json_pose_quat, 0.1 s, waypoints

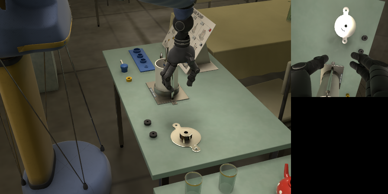R 615 -398 179, -2 1 -100, -97 -23 2, 66, tips 0 -45 177, 15 43 178, -15 43 178. Base. Camera 336 -1520 876, 10 83 -55, 99 -14 -3
{"arm": {"position": [0.615, -0.398, 0.179], "rotation": [0.003, 0.783, -0.622, -0.008], "gripper": 0.066, "thumb": [0.000, -0.045, 0.177], "index": [0.015, 0.043, 0.178], "middle": [-0.015, 0.043, 0.178]}, "base": [0.000, 0.000, 0.000]}

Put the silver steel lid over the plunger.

{"arm": {"position": [0.616, -0.461, 0.132], "rotation": [0.003, 0.780, -0.625, -0.005], "gripper": 0.065, "index": [0.015, 0.044, 0.178]}, "base": [0.001, 0.000, 0.000]}
